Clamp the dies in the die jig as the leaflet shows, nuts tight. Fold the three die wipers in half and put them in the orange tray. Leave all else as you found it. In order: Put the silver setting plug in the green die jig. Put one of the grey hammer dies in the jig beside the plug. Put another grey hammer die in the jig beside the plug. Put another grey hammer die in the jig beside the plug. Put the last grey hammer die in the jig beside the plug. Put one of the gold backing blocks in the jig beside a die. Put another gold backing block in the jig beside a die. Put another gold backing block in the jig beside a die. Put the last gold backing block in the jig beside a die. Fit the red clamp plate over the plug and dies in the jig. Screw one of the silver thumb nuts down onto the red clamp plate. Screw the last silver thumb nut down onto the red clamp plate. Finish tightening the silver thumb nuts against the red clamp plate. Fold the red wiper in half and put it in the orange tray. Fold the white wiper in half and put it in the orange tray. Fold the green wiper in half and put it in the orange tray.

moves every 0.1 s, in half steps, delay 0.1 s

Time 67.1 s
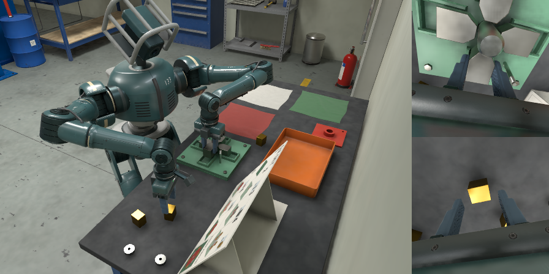C536 R469691419500600500473500404056e396620428 L503692490501600500586500450035e558632541

L500504503
L499504502
L500504500
L500506500
L500506500
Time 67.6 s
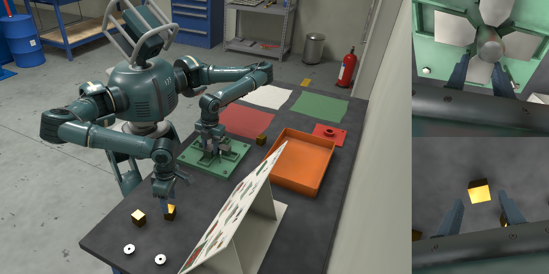C536 R469691419500600500473500404056e396620428 L503694490501600500586500450035e558634541

L500506500
L500504500
L500504500
L500504500
L500504500
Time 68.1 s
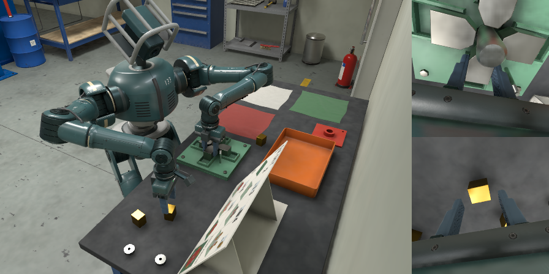C536 R469691419500600500473500404056e396620428 L503696490501600500586500450035e558634541

L500506500
L500498500
hold
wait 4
L500500500500500500514
hold
